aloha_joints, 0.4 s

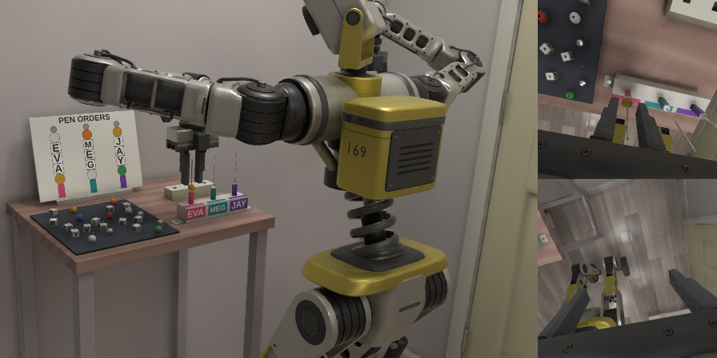R joints 110 72 -71 129 -59 114 -116, 278 -275 271, 0 0 -100, 0 -100 0, 110. L joints 100 46 -102 120 93 -82 75, 370 156 96, 0 0 -100, 4 -100 0, 25. Torso joints 379. Base. Camera -796 860 501, 75 -60 -28, -61 -79 6
[1.749, 0.804, -1.788, 2.100, 1.631, -1.433, 1.315, 0.23, 1.919, 1.262, -1.240, 2.244, -1.035, 1.998, -2.021, 1.00, 0.379, 0.000, 0.000, 0.000]

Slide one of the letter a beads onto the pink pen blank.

[1.872, 0.841, -1.700, 2.018, 1.793, -1.570, 1.206, 0.23, 1.922, 1.257, -1.239, 2.240, -1.033, 2.001, -2.019, 1.00, 0.378, 0.000, 0.000, 0.000]
